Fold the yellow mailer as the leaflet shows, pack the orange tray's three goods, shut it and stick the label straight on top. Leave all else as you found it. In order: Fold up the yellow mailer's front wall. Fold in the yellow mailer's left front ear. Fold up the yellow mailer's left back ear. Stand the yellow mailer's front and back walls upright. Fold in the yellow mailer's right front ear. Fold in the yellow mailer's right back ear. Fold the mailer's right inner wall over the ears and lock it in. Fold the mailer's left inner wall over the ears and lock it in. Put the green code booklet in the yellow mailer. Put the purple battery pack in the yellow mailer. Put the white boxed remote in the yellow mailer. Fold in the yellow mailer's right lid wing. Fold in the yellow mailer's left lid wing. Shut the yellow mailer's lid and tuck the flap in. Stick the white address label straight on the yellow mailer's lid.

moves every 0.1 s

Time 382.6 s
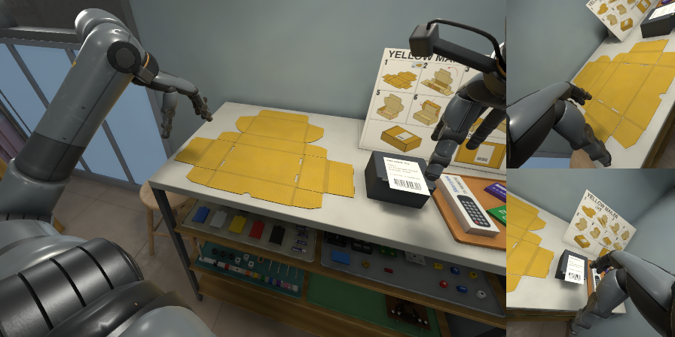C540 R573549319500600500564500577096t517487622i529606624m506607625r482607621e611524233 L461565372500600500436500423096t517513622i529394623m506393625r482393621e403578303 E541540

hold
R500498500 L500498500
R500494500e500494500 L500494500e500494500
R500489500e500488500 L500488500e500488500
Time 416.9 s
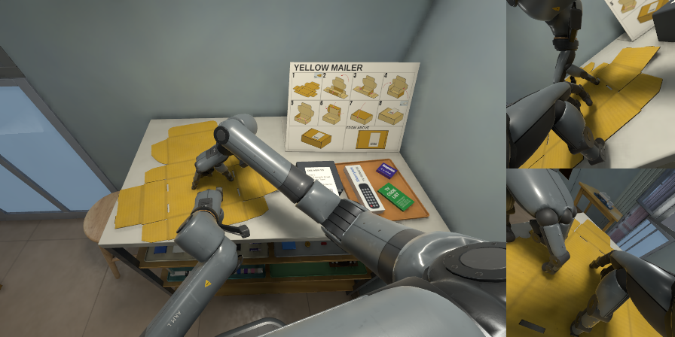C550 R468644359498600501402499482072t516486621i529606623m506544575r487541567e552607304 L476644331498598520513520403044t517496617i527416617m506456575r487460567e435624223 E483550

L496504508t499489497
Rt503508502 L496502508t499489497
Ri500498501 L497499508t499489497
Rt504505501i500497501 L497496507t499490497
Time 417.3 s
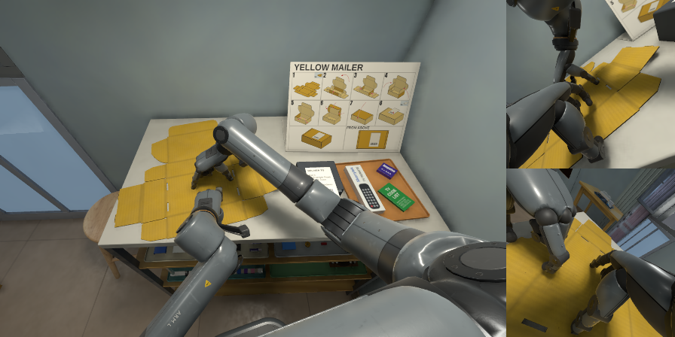C550 R469644359499600502402500482071t516488622i529607623m506544575r487541567e552607303 L476644330498598519514520403041t517493617i527416617m506456575r487460567e435623223 E483550

Ri500496501 L497492508t499490496
Rt504504501 L496488510e496499509
Rt505504501i500495501 L496485512
Ri499494502 L496483514t499494497
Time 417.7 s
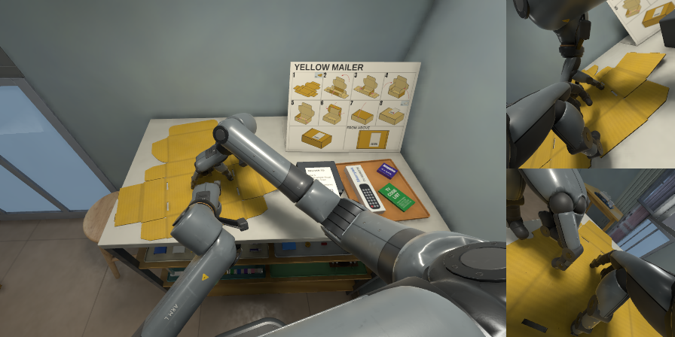C550 R468644359499600501402499481072t516486621i529607623m506544575r487541567e552607303 L475638333497598521513521403032t516484613i527416617m506456575r487460567e435623225 E483550

Rt505505501i499493502 L497483512t500505502
Rt505505501i499491503 L497485512t501507503
Ri499489503 L497489511e494497516
Ri499487504 L499494503t501503501e491498507
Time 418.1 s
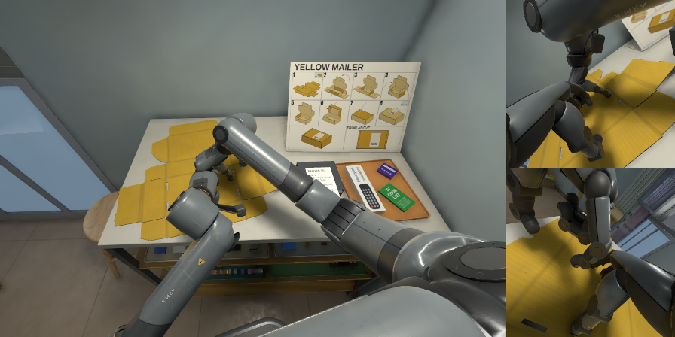C550 R468644359499600501402499481072t516486621i529606623m506544575r487541567e552607303 L474632337497598521513521403038t517491616i527416617m506456575r487460567e434622232 E483550

Ri498486504 L501500491t500501500
Ri498484504 L499506480502500500500
L493510475505500501500
L482515473509500501500
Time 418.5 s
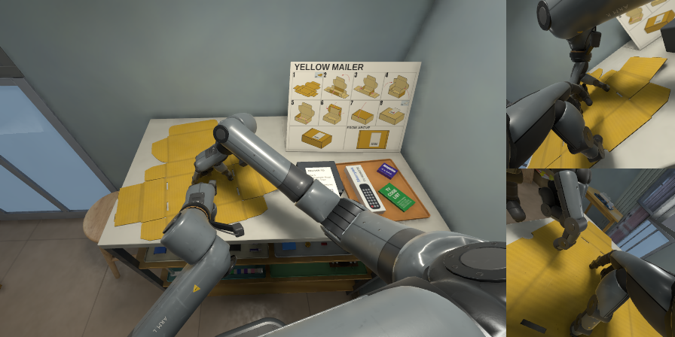C550 R468644359498600501402498481072t516485621i529605624m506544575r487541567e552607303 L472634327497596527513527405039t517491616i527416617m506456575r487460567e431622223 E483550

L473517475511500501500
Rt506506501 L473514483511500502500e477487457
L478509492509500501500e483488472
Rt506506502 L488506499
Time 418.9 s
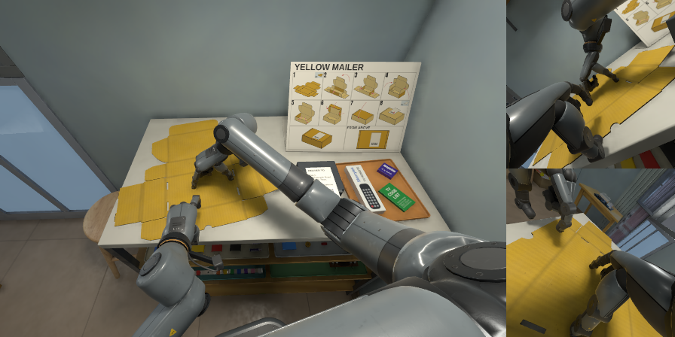C550 R468644359498600501402498481073t516485620i529604624m506544575r487541567e552607303 L462639321495591540512540409039t517491616i527416617m506456575r487460567e422618204 E483550

hold
Rt506507502 L499502502
hold
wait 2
L500501503
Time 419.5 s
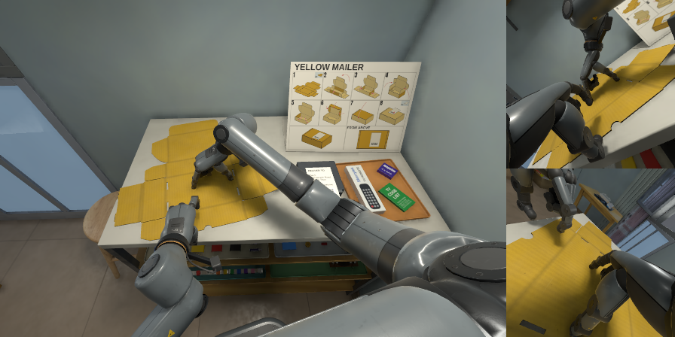C550 R468644359498600501402498481073t517485620i529604624m506544575r487541567e552607303 L462639321495591540512541409039t517491616i527416617m506456575r487460567e421617203 E483550

hold
hold
L499501502
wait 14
L509497507496500500500
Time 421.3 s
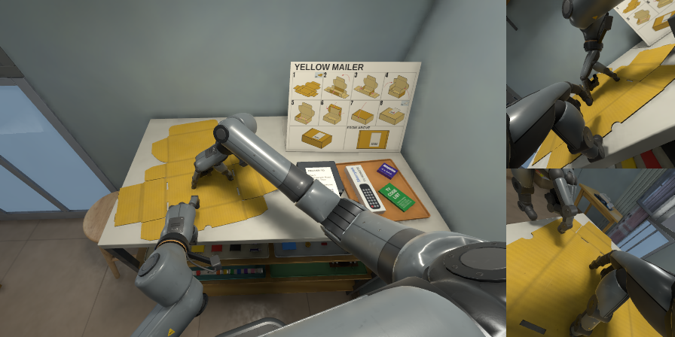C550 R468644359498600501402498481073t517485620i529604624m506544575r487541567e552607303 L462640321495591540512540409039t517491616i527416617m506456575r487460567e421617203 E483550

L519492512492500499500
L528488517489500499500
L531488518487500499500
L524495515490500499500
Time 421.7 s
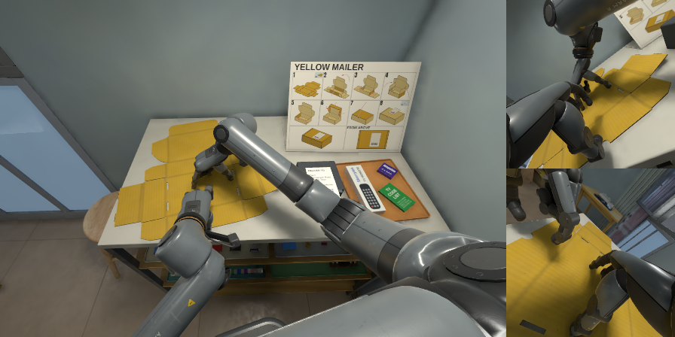C550 R468644359498600501402498481072t517485620i529604624m506544575r487541567e552607303 L473635327496596526513526404039t517491616i527416617m506456575r487460567e430622219 E483550

L515505510494501499500
L507517506
Rt506506502 L501524504499500500500
L499522504
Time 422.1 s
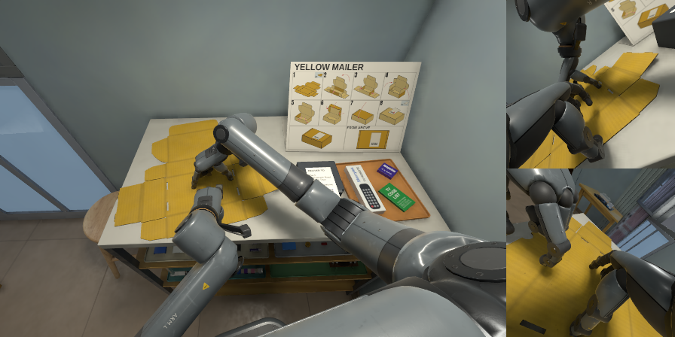C550 R468644359498600501402498481072t517485620i529604624m506544575r487541567e552607303 L477641329497598521513521403039t517491616i527416617m506456575r487460567e433623223 E483550

L499515504
L498508507e496499503
L497504510
L496504512
